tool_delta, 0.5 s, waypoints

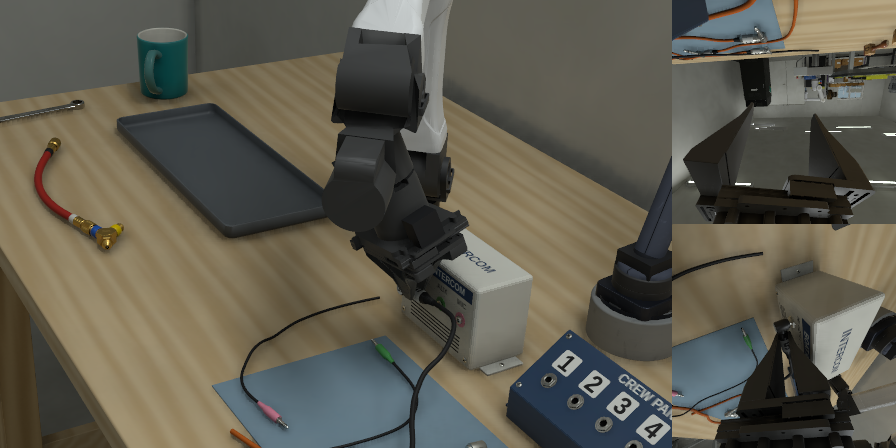R 100 579 1002, 40 92 1, 79 -35 50, 12. L 312 513 599, -85 32 -41, 35 -24 -91, 75. Camera 639, 2 45 89, 100 -4 0

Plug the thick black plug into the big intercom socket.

R500502501501499499490 L500500500
